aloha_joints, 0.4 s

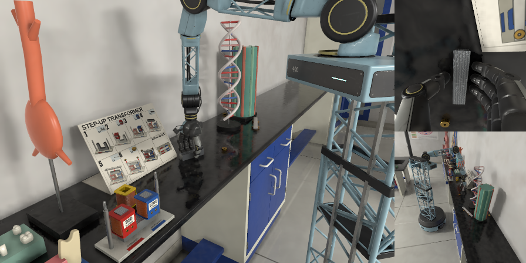R joints 42 74 -16 94 50 19 -29, 437 -521 24, 0 0 -100, 41 -91 0, 47, tips 0 -36 176, 30 34 178, 0 35 178, -30 34 178. Torso joints 888. Base. Camera 631 738 594, -17 -93 -34, -98 18 -2
[0.730, 1.291, -0.272, 1.636, 0.877, 0.338, -0.504, 0.31, 0.000, -0.036, 0.176, 0.030, 0.034, 0.178, 0.000, 0.035, 0.178, -0.030, 0.034, 0.178, 0.888, 0.000, 0.000, 0.000]

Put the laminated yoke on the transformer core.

[0.730, 1.291, -0.272, 1.636, 0.877, 0.338, -0.504, 0.18, 0.000, -0.024, 0.175, 0.030, 0.024, 0.178, 0.000, 0.025, 0.178, -0.030, 0.024, 0.178, 0.888, 0.000, 0.000, 0.000]
